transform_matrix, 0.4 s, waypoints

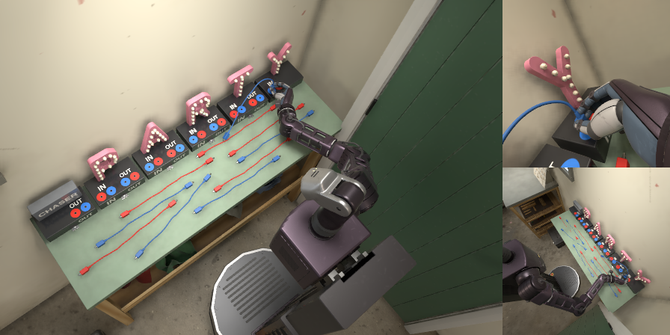R 592 -387 919, 93 5 -37, 9 -99 8, 7, tips 14 30 104, 20 48 105, 6 51 106, -9 36 47, -18 35 42. Base. Camera -17 398 2285, 26 -34 -90, -62 -78 11
matrix: 0.364 0.086 0.928 0.592 0.108 -0.993 0.049 -0.387 0.925 0.082 -0.370 0.919; gripper: 0.007; thumb: 0.014 0.030 0.104; index: 0.020 0.048 0.105; middle: 0.006 0.051 0.106; ring: -0.009 0.036 0.047; little: -0.018 0.035 0.042
base: 0.000 0.000 0.000

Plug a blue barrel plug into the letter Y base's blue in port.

matrix: 0.360 0.179 0.916 0.592 0.138 -0.981 0.138 -0.385 0.923 0.077 -0.378 0.906; gripper: 0.000; thumb: 0.014 0.047 0.097; index: 0.018 0.040 0.102; middle: 0.005 0.041 0.101; little: -0.018 0.035 0.043
